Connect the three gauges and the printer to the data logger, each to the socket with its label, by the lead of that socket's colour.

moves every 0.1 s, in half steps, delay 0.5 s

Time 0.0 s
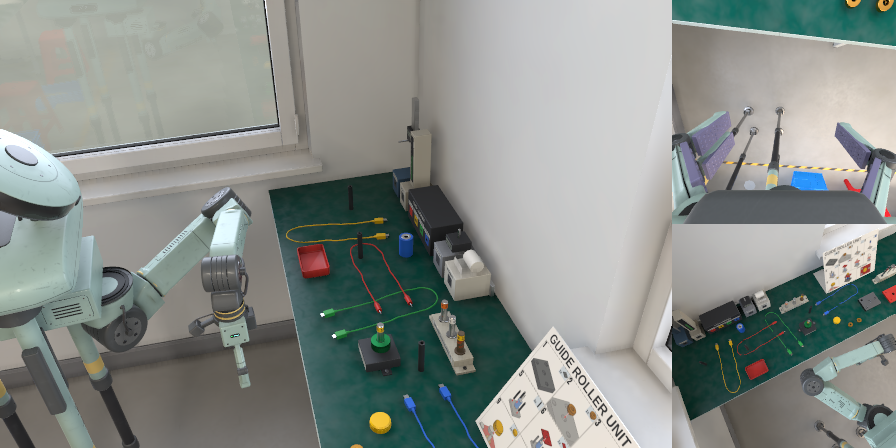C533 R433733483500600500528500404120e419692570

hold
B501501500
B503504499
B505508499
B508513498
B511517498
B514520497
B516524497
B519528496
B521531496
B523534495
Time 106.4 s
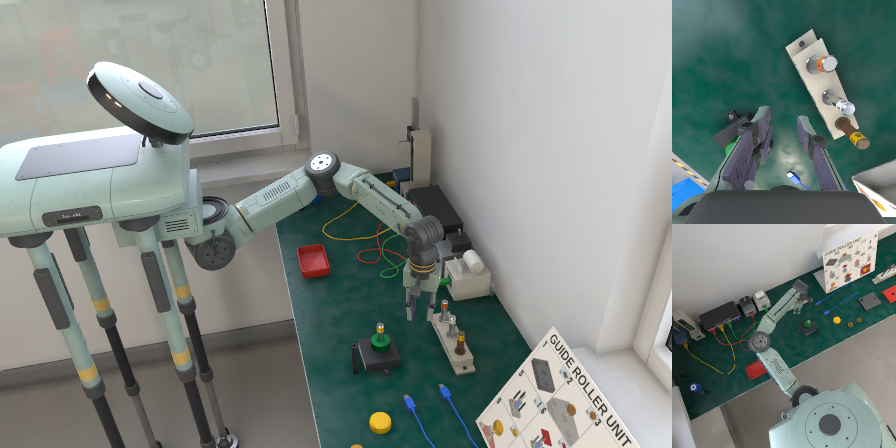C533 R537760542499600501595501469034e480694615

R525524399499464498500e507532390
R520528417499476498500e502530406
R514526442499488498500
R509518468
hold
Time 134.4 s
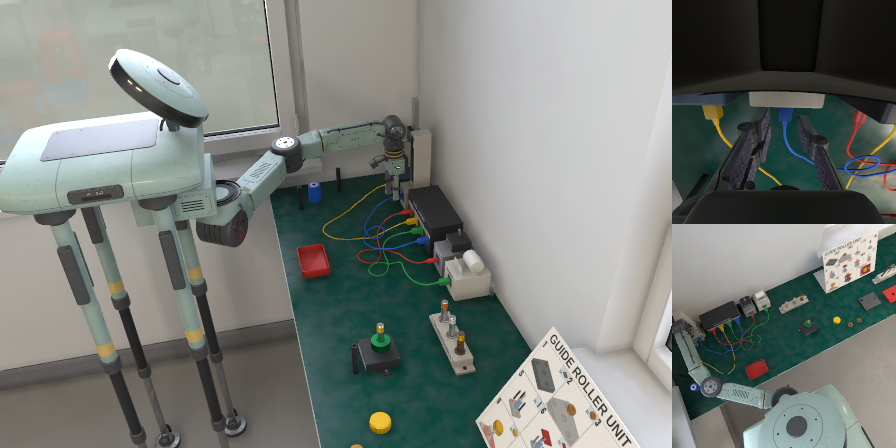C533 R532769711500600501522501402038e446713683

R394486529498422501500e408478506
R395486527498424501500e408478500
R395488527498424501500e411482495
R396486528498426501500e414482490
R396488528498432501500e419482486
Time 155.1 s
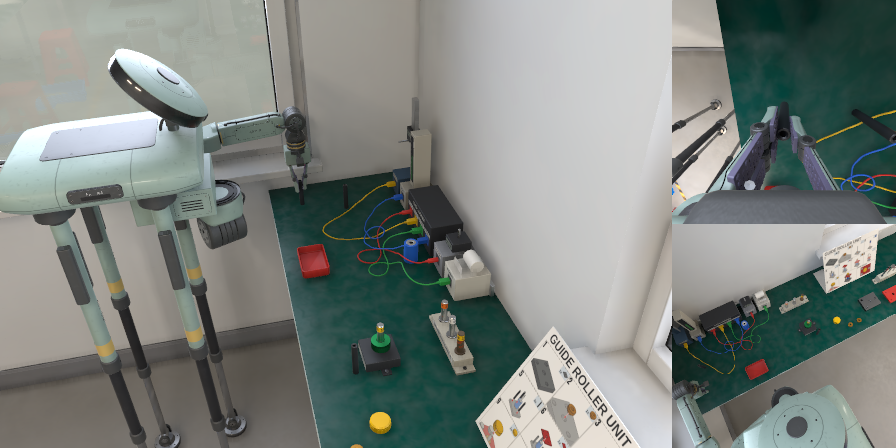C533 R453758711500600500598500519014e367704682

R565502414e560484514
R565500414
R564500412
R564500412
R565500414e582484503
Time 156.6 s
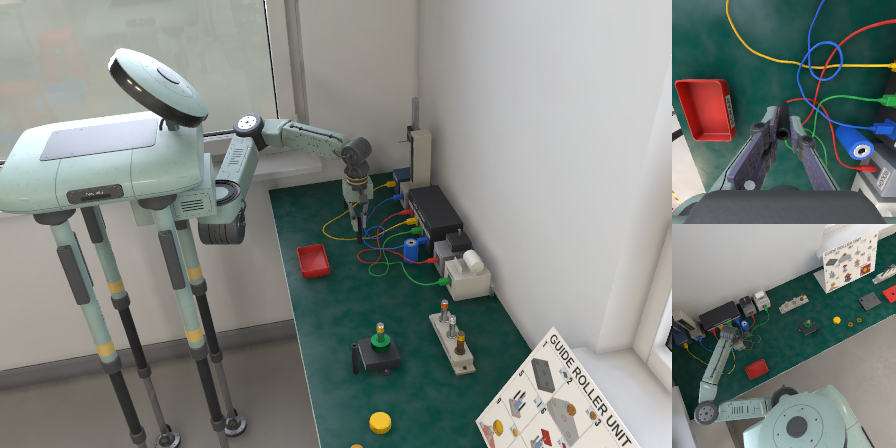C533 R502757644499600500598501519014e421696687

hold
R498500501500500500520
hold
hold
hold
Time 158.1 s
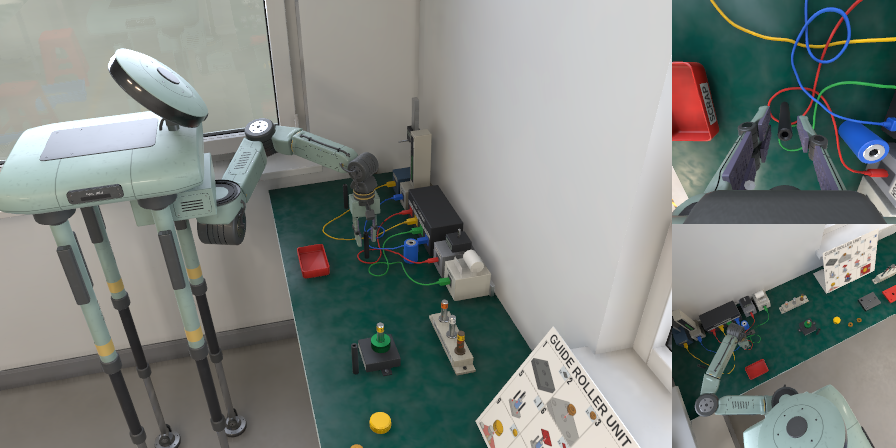C533 R505766640500600500598500519034e428700687

R500450500
R501422496500504500500
R499410484500510500500
R496424451500514500500e517460480
R492452417500516500500e541484482
R489480397501518502500e560510484
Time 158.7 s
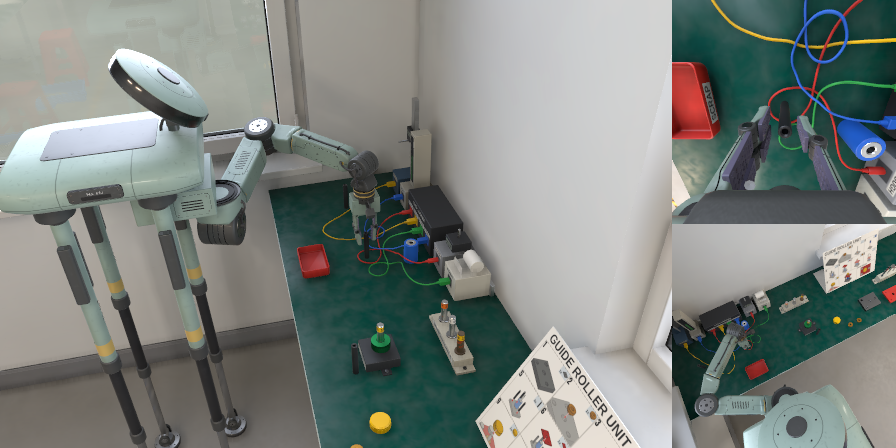C533 R505763640500600500598500519034e428699687

R488492389501520502500
R488498389500520500500
R489498391500520500500
R489500391498522501500
R490502388498524501500e569486451
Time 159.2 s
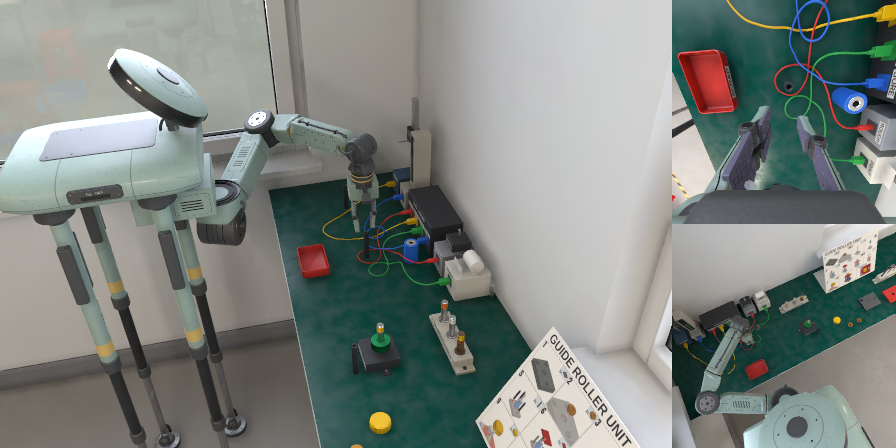C533 R504745628500600500600499509034e431691683

R489502391498522501500e569486444
R489500391498522501500e579506442
R489500391498522501500e585522435
R491500390500522500500e579514427
R489500393499522498500e566498418
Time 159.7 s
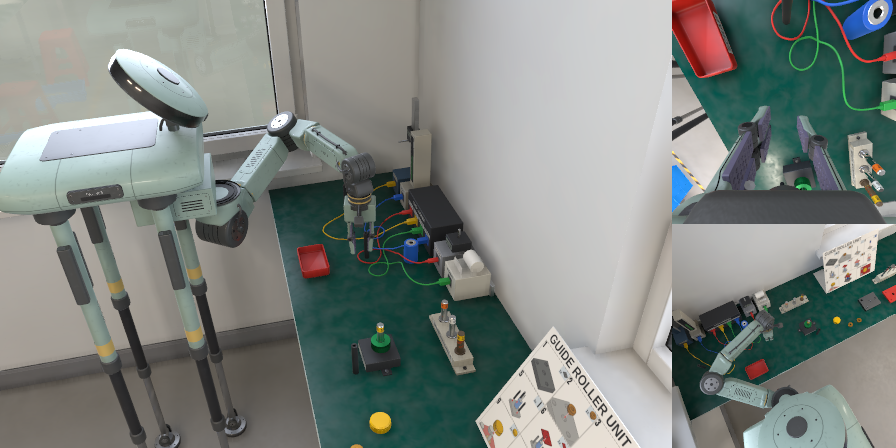C533 R501745598500600501599500489034e450690674

R488500389498522499500e558492414
R488500389498522501500
R491500390498520501500
R488500389498520501500
R488504389499518498500
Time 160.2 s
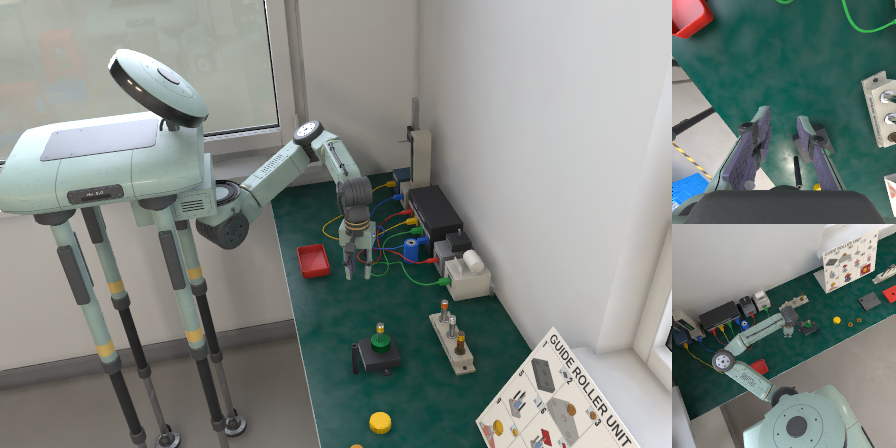C533 R498745569500600501595501470034e470691657

R489516393499518498500e531502399
R492528402498516499500e524508410
R494538431498510501500
R496542457
R499528482
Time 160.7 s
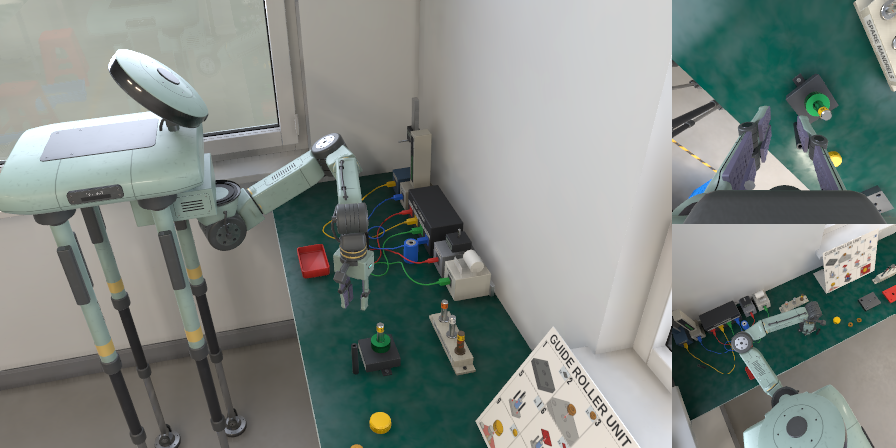C533 R495745540499600500588501452034e484690632

hold
hold
hold
R501516502
R501532502
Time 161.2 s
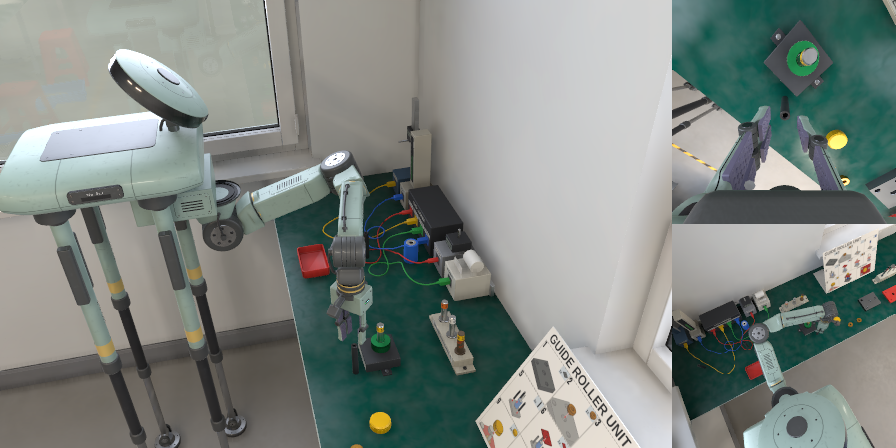C533 R493753521500600501583501444034e490693612

R501544502
R501546502
R501540502e504514501
R500528500
R500514500499502498500
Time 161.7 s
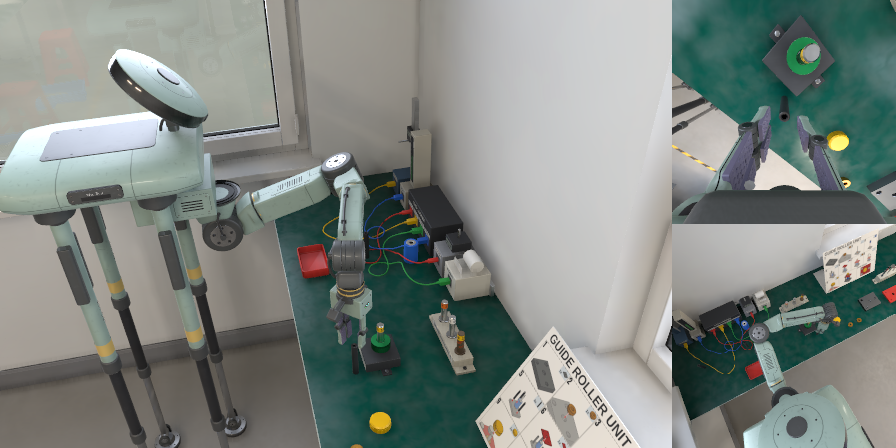C533 R493756521500600500583500444034e491694611

hold
R500500500500500500500
hold
R500500500500500500475
hold
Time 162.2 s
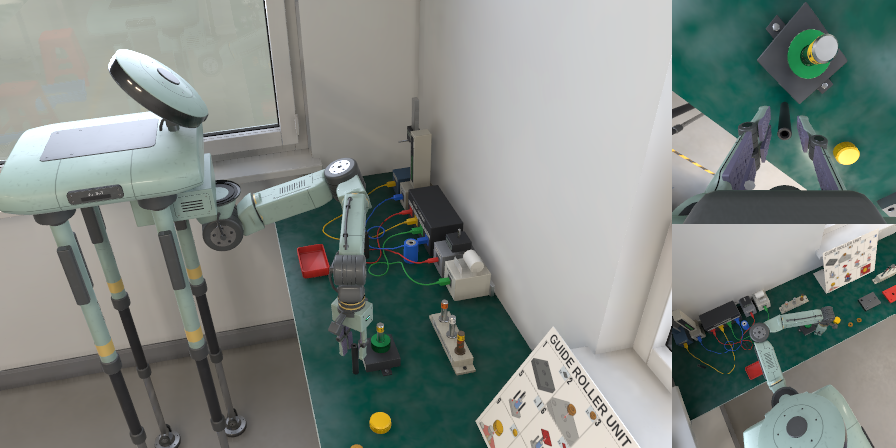C533 R493766521500600500583500444034e492698612

hold
hold
hold
hold
hold
hold
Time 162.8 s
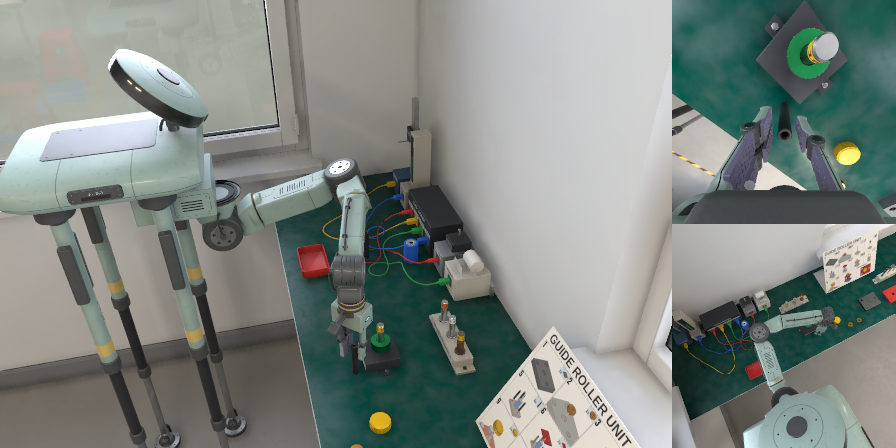C533 R493766521500600500583500444027e492698612

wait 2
R500478500
R504454499
R521432500
R542430500e491472496
R571450500e495484491
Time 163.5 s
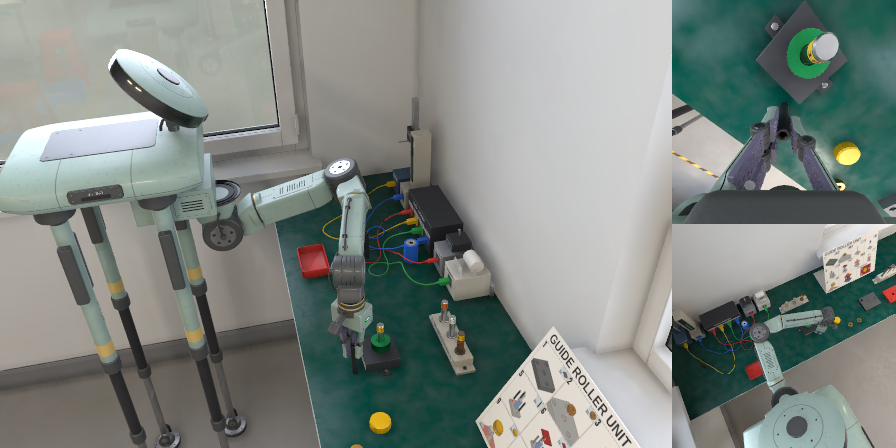C533 R493766521500600500583500444013e492698612

R596476499e502502485
R606496498e508518479
R610502499e509518472
R606510498e507516467
R600522500
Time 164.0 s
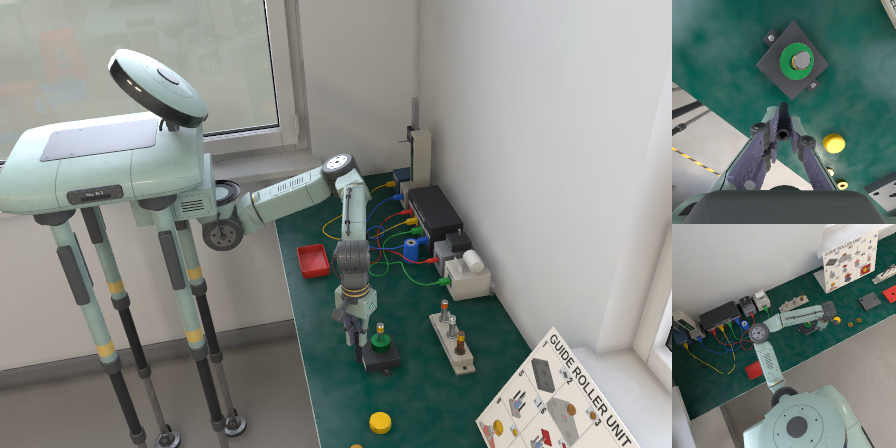C533 R498754521500600500583500444013e491694612

R573550500
R542570500
R514566498
R502546499e505518503
R498524501e502506501
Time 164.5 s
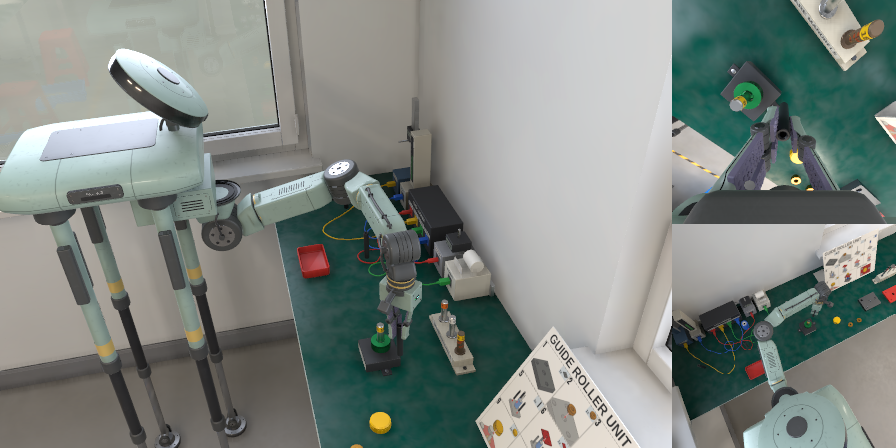C533 R524751521499600500583501444013e492697605

R500508500e500498500
hold
hold
R500500500500500500520
hold
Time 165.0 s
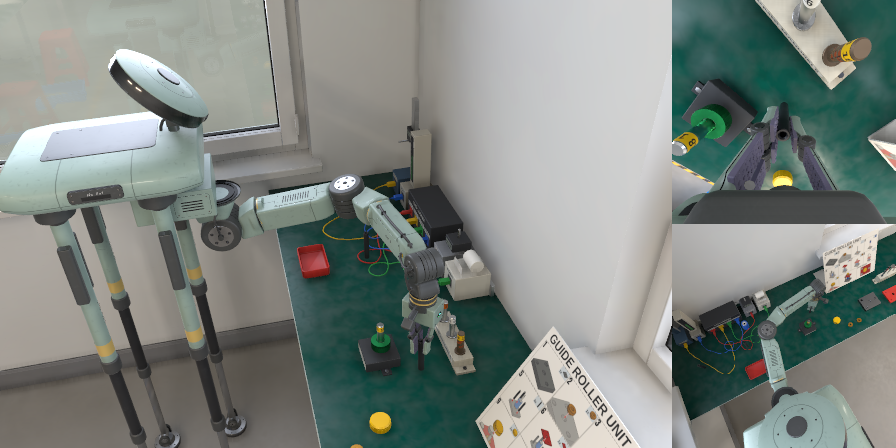C533 R534765521500600500583500444013e495705602

hold
hold
hold
hold
hold
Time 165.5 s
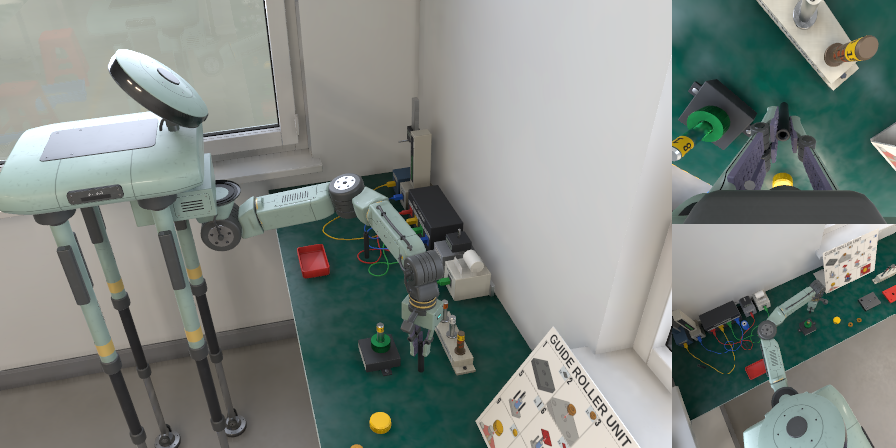C533 R534766521500600500583500444014e495705602

hold
hold
hold
hold
hold
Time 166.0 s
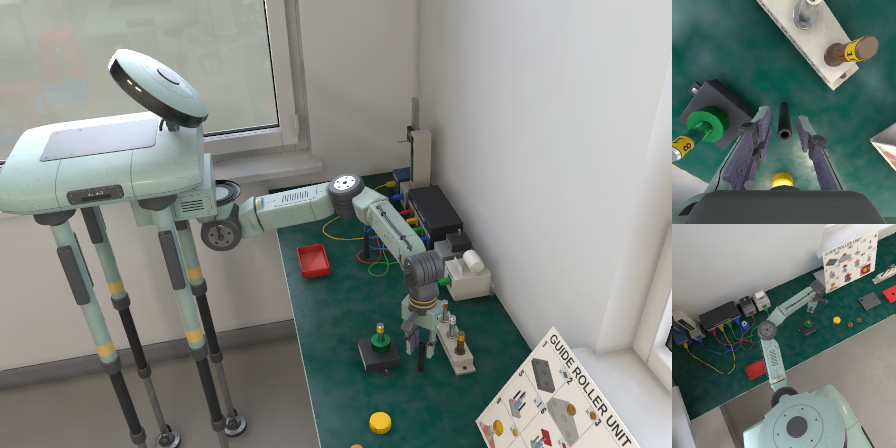C533 R534766521500600500583500444033e495705602

hold
R500476500
R500450500
R500420500
R500406500
R500408500e487456485
R500428500e488462487
R500460500
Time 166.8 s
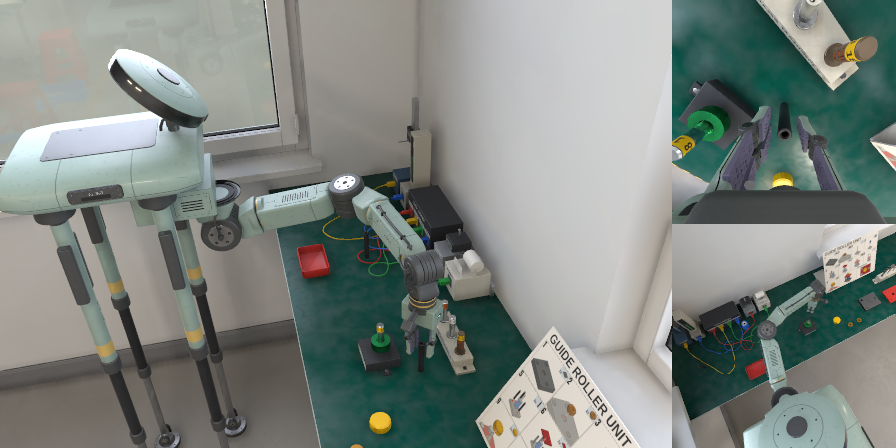C533 R534764521500600500583500444033e494704602

R500486500501500502500
hold
hold
hold
hold
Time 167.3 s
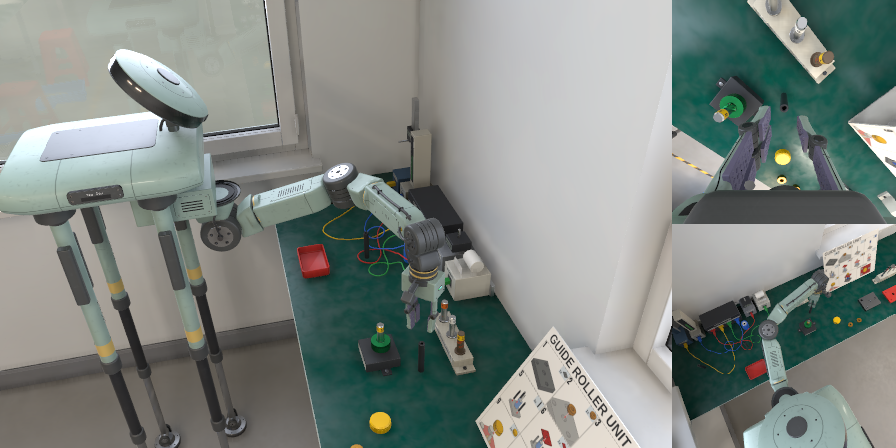C533 R534743521500600500583500444033e492695600

hold
hold
hold
hold
hold
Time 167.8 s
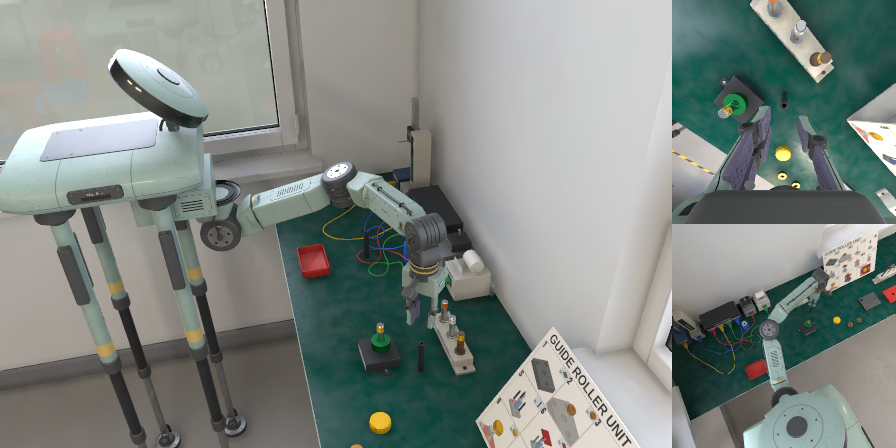C533 R534741521500600500583500444033e491694599

hold
hold
hold
hold
hold
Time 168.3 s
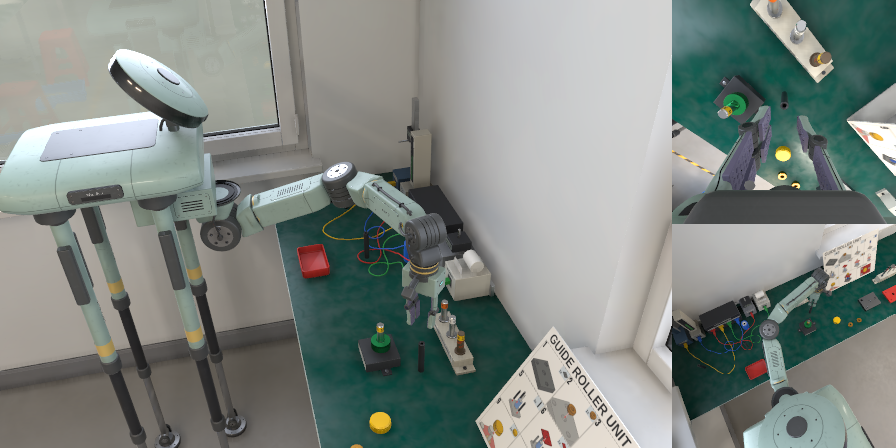C533 R534741521500600500583500444033e491694599

done
